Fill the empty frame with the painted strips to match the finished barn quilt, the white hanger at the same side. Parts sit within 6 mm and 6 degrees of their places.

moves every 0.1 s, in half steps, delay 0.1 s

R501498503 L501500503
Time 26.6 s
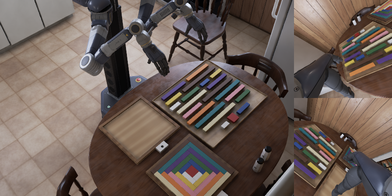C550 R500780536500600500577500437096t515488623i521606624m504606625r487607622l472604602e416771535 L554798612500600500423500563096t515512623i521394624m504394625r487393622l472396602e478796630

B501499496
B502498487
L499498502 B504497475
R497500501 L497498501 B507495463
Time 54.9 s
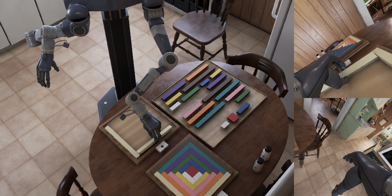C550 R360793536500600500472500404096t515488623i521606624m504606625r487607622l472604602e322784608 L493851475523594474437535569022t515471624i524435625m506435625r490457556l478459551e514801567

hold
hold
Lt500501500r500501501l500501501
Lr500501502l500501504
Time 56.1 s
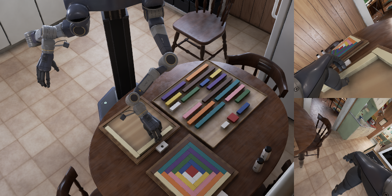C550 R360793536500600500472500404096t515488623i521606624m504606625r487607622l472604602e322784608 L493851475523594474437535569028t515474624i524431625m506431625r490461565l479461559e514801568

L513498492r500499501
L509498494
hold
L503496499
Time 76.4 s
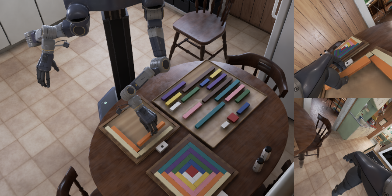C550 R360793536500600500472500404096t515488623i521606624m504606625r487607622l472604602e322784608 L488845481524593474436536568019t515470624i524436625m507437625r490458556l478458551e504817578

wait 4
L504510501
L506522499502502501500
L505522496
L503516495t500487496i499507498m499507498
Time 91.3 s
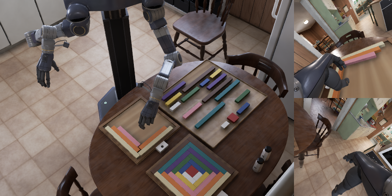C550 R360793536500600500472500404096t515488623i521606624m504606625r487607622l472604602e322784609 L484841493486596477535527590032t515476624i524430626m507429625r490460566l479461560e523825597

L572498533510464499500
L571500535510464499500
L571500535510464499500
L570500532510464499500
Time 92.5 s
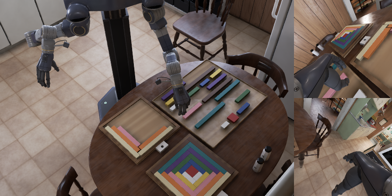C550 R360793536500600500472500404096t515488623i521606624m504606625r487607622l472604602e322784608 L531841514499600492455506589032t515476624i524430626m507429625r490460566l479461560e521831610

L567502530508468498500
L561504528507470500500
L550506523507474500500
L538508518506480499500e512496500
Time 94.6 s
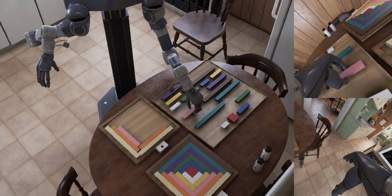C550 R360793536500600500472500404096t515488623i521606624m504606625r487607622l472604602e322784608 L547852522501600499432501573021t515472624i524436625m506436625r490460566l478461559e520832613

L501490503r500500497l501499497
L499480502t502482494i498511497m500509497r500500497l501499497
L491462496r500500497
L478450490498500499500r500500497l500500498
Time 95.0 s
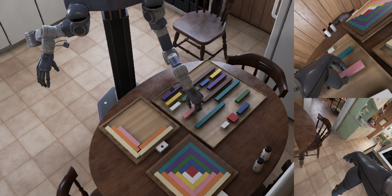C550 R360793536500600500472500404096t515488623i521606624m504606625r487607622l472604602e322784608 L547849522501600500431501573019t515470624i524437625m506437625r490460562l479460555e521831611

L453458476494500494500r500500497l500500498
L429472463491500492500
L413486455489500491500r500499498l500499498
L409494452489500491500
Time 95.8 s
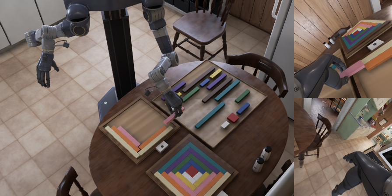C550 R360793536500600500472500404096t515488623i521606624m504606625r487607622l472604602e322784608 L515841504514598487433519571018t515470624i523437625m506437625r490459557l478459551e517827596

L411500453488500492500t501482495r500499499
L413500455488500492500
L420502457489500491500
L429504463491500492500
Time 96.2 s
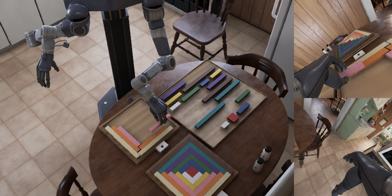C550 R360793536500600500472500404096t515488623i521606624m504606625r487607622l472604602e322784608 L496841493520596479435529570019t514471624i523438625m506437625r490458556l478458551e509822584

L444508473492502495500
L458510480493502496500
L477512487
L489510495e495492489
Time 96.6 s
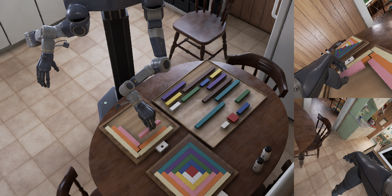C550 R360793536500600500472500404096t515488623i521606624m504606625r487607622l472604602e322784608 L485843486525593474437536568019t514471624i523438625m506437625r490458556l478458551e503818579

L497506501
L502502501
hold
hold
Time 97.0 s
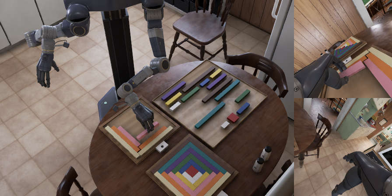C550 R360793536500600500472500404096t515488623i521606624m504606625r487607622l472604602e322784608 L484845485525593474437536568019t514471624i523438625m506437625r490458556l478458551e503818579

L504510501498496503500
L508520498497494505500t502482494i499509497m499507497r500499499
L508522496498496503500
L505518496t501487496i499507498m500505498r500499500
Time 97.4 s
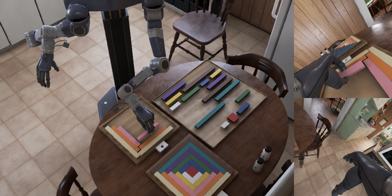C550 R360793536500600500472500404096t515488623i521606624m504606625r487607622l472604602e322784608 L485848485523593473434536566019t514471624i523437625m506437625r490458556l478458551e503818579

L502510497t500496499i500503499m500502499r500501500
L501506498t500501500i500499500m500499500
Lt500502500i500498500m500498500
Lt500503500i499497500m500497500
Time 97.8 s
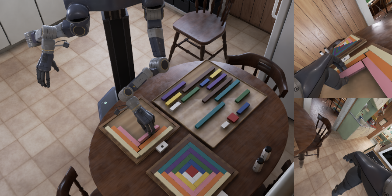C550 R360793536500600500472500404096t515488623i521606624m504606625r487607622l472604602e322784608 L485850484523593473434535566022t514473624i524436626m506436625r490458556l478458551e502818579

Lt500503500i500497500m500497500
Lt500502500i500496500r500501502l500501501
Lt501501500m500498500r500501506l500501503
L502500501t501500500r500501505l501503504
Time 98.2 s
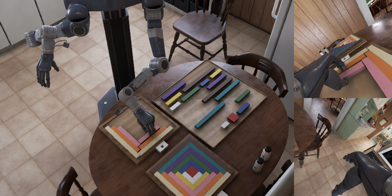C550 R360793536500600500472500404096t515488623i521606624m504606625r487607622l472604602e322784608 L485850484523593473434536566028t514475624i523432625m506432625r490459557l478459552e502818579

L507500497l501501505
L510498492r500500502
L511498491r500500502l500500502
L509498494r500500502l500500502
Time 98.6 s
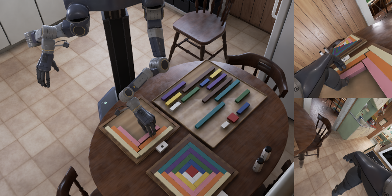C550 R360793536500600500472500404096t515488623i521606624m504606625r487607622l472604602e322784608 L486850482523593473434535566029t515475624i523431625m506431625r490460562l479461557e502818578

L507498497r500500502
Lr500500502l500500502
L501492503r500500502
L498484506t500501500i500498500m500498500
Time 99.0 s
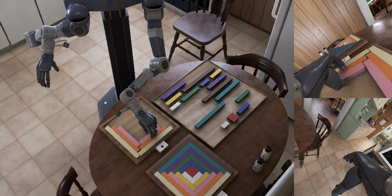C550 R360793536500600500472500404096t515488623i521606624m504606625r487607622l472604602e322784608 L487850482523593473434535566029t515476624i523431625m506431625r490460565l479461559e502817578

L499474509
L506466513502500501500i500499500
L520464535505500503500
L535470559507500507500
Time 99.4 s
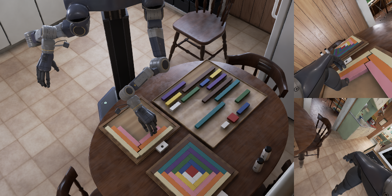C550 R360793536500600500472500404096t515488623i521606624m504606625r487607622l472604602e322784608 L487844484523594474434534566032t515476624i523430625m506429625r490460566l479461559e505818580

L547482578509500508500
L554492588511502509500e538538563
L557496592512502510500
L556498594513500509500
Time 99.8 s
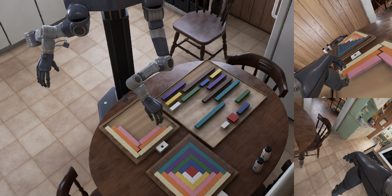C550 R360793536500600500472500404096t515488623i521606624m504606625r487607622l472604602e322784608 L497841501516597480432525569032t515476624i523430625m506429625r490460566l479461559e512827594

L554500593513500509500
L555502591512502510500
L557502592512502510500
L555500591512500508500
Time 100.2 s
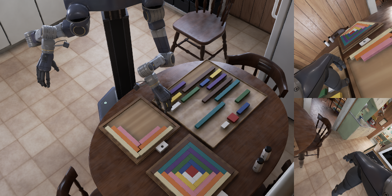C550 R360793536500600500472500404096t515488623i521606624m504606625r487607622l472604602e322784608 L509841522508599489431514571032t515476624i523430625m506429625r490460566l479461559e512834611

L550502583512500508500
L546504576510500507500
L539508561508502505500
L529512548507502504500
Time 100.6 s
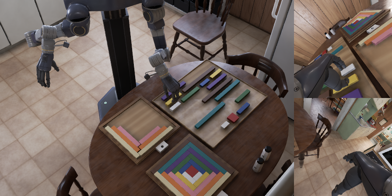C550 R360793536500600500472500404096t515488623i521606624m504606625r487607622l472604602e322784608 L519842539503600497431504572032t515476624i523430625m506429625r490460566l479461559e505837625

L517512528505500503500
L509512515
hold
hold
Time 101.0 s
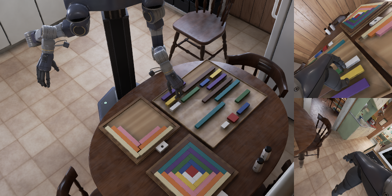C550 R360793536500600500472500404096t515488623i521606624m504606625r487607622l472604602e322784608 L522844545500600500432500573032t515476624i523430625m506429625r490460566l479461559e502838629

hold
L502500501
L502502501
L502516501
L500528500
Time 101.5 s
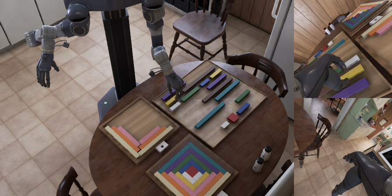C550 R360793536500600500472500404096t515488623i521606624m504606625r487607622l472604602e322784608 L522845545501600499432501573032t515476624i523430625m506429625r490460566l479461559e501838629

L502530501501500503500
L502526501t500496500i500505500m500504500
L502518501500500500500t500495500m500505500
L502510501i500505500m500505500
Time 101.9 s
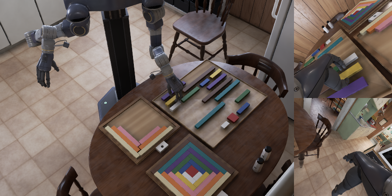C550 R360793536500600500472500404096t515488623i521606624m504606625r487607622l472604602e322784608 L522851544499600500432499573028t515475624i524432626m506431625r490460566l479461559e498838632

Lt500496500i500505500m500505500
L501502503t500496500m500504500
Lt500497499i500502499m500501499
Lt501489497i499505498m500504498r500500498l500500498
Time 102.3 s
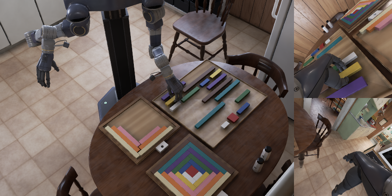C550 R360793536500600500472500404096t515488623i521606624m504606625r487607622l472604602e322784608 L522852544500600500432500573021t515472625i524436626m506436625r490460566l479461559e498838633

L501498503t502482494i499508497m500507497r500500497l501500497
L501490503t502481494i499509497m500508497
L500480500i499510497m500509497r500500497l501499497
L494464494497504501500r500500497
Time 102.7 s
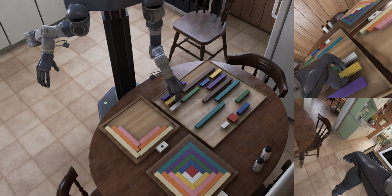C550 R360793536500600500472500404096t515488623i521606624m504606625r487607622l472604602e322784608 L522850544500600500432500573019t515470624i524437625m507436625r490460562l479461556e499838632

L487452487496512499500i498510497l500500498
L475460476496522499500r500500497l500500498
L464474467493530500500
L459484461492534502500r500499497l500499498
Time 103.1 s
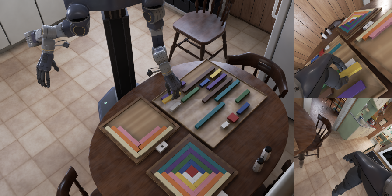C550 R360793536500600500472500404096t515488623i521606624m504606625r487607622l472604602e322784608 L516842539500600496443503582019t515470624i523437625m507436625r491460559l479460553e504837626

L457490460490534501500
L457496460490534501500
L457500460490536501500r499499499l500499499e515496491
L457500460490536501500e519496489
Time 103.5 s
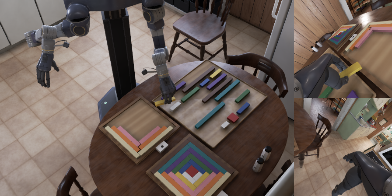C550 R360793536500600500472500404096t515488623i521606624m504606625r487607622l472604602e322784608 L507841529498599490467509594019t515470624i523437625m507436625r490459557l479459552e507837623

L460498459489534502500
L459498461489534502500r500498499
L459498461490534501500
L457500460490534501500
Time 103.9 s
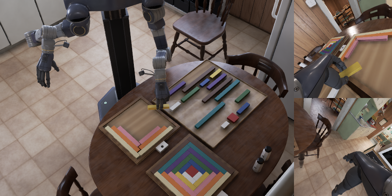C550 R360793536500600500472500404096t515488623i521606624m504606625r487607622l472604602e322784608 L497841520494599484492515599019t515470624i523437625m507436625r490457556l478458551e511836619

L458500458490534501500
L460498459490534501500
L459498461489536502500
L457498460489536502500
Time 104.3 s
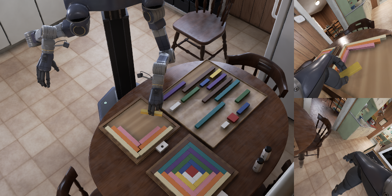C550 R360793536500600500472500404096t515488623i521606624m504606625r487607622l472604602e322784608 L487841510488597480519522596019t515470624i523437625m507436625r490457556l478458551e516833612

L460498459490534501500
L460498459490534501500
L458500458490534501500
L458500458490534501500
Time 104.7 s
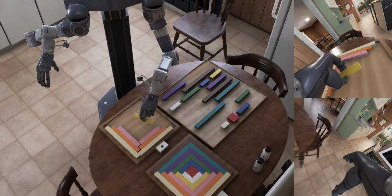C550 R360793536500600500472500404096t515488623i521606624m504606625r487607622l472604602e322784608 L478841500483596477543529586019t515470624i523437625m507436625r490457556l478458551e521828602

L459500461490534501500
L464502464492532502500e515468452
L469506467492528502500
L474508474492522502500
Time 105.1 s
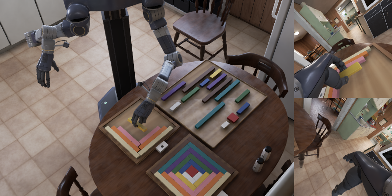C550 R360793536500600500472500404096t515488623i521606624m504606625r487607622l472604602e322784608 L469842491477594476562534571019t515470624i523437625m507436625r490457556l478458551e524822591

L479508481494516501500
L486510488497510501500
L494510494497506501500
L500506500
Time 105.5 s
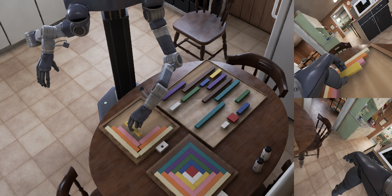C550 R360793536500600500472500404096t515488623i521606624m504606625r487607622l472604602e322784608 L466845488474593475568536564019t515470624i523437625m507436625r490457556l478458551e522819587

hold
hold
hold
L497512498
L494524494503500499500t503481494m499509496
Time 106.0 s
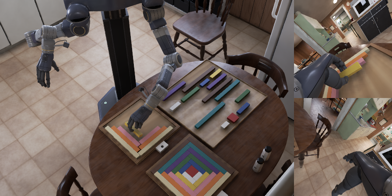C550 R360793536500600500472500404096t515488623i521606624m504606625r487607622l472604602e322784608 L466845488474593475568536564019t515470624i523437625m507436625r490457556l478458551e522820587

L497524493
L502518494t502486496i499507498m499507497
L501512496t500495499i500502500m500502500
L501506498t499501500i500499500m501499500
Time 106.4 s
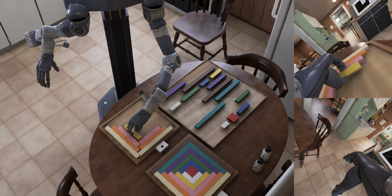C550 R360793536500600500472500404096t515488623i521606624m504606625r487607622l472604602e322784608 L465850486474594477568535565019t516470624i523436625m506437625r490457556l478458551e520819586

Lt500502500i500498500m501498500
Lt500503500i500497500m500497500
hold
Lt500501500
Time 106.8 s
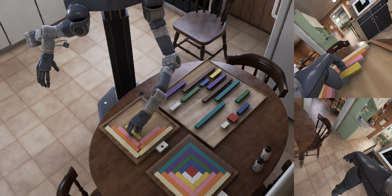C550 R360793536500600500472500404096t515488623i521606624m504606625r487607622l472604602e322784608 L465851486474594476568535565025t515473624i524434626m507433625r490457556l478458551e520819586

Li500499500m500499500r500502502l500501502
Lt500501500m500499500r500503504l501503503
L499500502i500499500r500502507l500502505
L495498497
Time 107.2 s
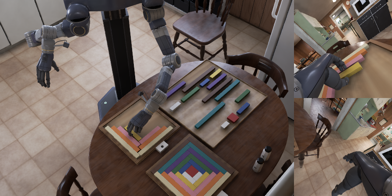C550 R360793536500600500472500404096t515488623i521606624m504606625r487607622l472604602e322784608 L465851486474594476568535565027t515474624i524432626m507432625r490459559l479461554e520819586

L490498493r500500503l500500502
L491498492r500500502l501500502
L492498495r500500502
L497498498r500500502l501500502
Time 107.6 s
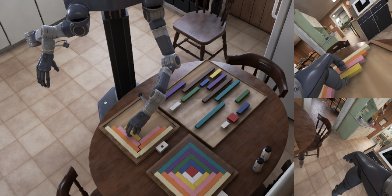C550 R360793536500600500472500404096t515488623i521606624m504606625r487607622l472604602e322784608 L463851484474594476568535565028t515475624i524432626m507432625r490459564l479461557e519818584

Lr500500502
L502492504l500500501
L506486506t500501500i500498500m500498500
L507474507
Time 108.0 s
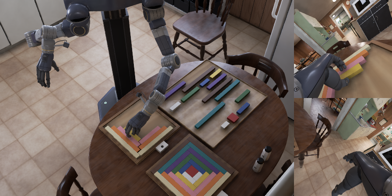C550 R360793536500600500472500404096t515488623i521606624m504606625r487607622l472604602e322784608 L463850484474594476568535564029t515476624i524432626m507432625r490459566l479461559e519818584

L509464511500496500500
L528462526503490499500
L551468546504482501500e531518544
L570478561504476501500
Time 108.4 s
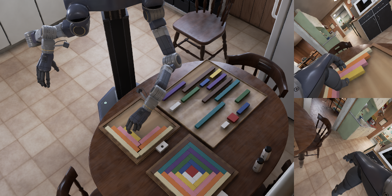C550 R360793536500600500472500404096t515488623i521606624m504606625r487607622l472604602e322784608 L467843488476594476564534569032t515477624i524430626m507430625r490459566l479461559e524820590

L579490569507474500500
L581498570510472499500
L581500570510472499500
L583500571507472500500
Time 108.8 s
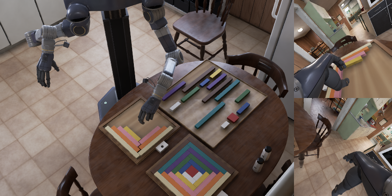C550 R360793536500600500472500404096t515488623i521606624m504606625r487607622l472604602e322784609 L484841502481595476549530582032t515477624i524430626m507430625r490459566l479461559e524829607

L583500571507472500500
L583502571508472498500
L583502571510472499500
L584502572510472499500
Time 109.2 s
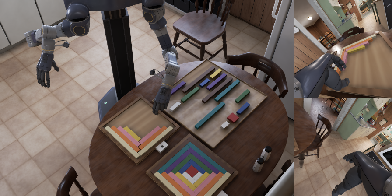C550 R360793536500600500472500404096t515488623i521606624m504606625r487607622l472604602e322784608 L502841518486596477530526592032t515477624i524430626m507430625r490459566l479461559e516835622

L584502572508472498500
L583502571508472498500
L583502571510472499500
L583500571510472499500
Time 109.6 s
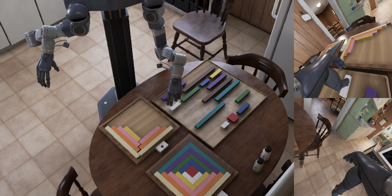C550 R360793536500600500472500404096t515488623i521606624m504606625r487607622l472604602e322784608 L520841533490598480509520597032t515477624i524430626m507430625r490459566l479461559e506837630

L584500569508474498500
L584502569508474498500
L583502571509472501500
L583500571509472501500
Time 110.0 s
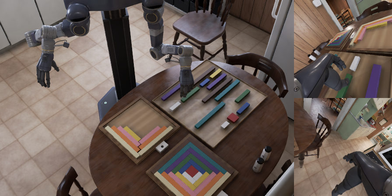C550 R360793536500600500472500404096t515488623i521606624m504606625r487607622l472604602e322784608 L538841548494599485488515598032t515477624i524430626m507430625r490459566l479461559e501838631

L583500571508472498500
L584500569508472498500
L584500569507472500500e521500504
L581500570507472500500e527498506
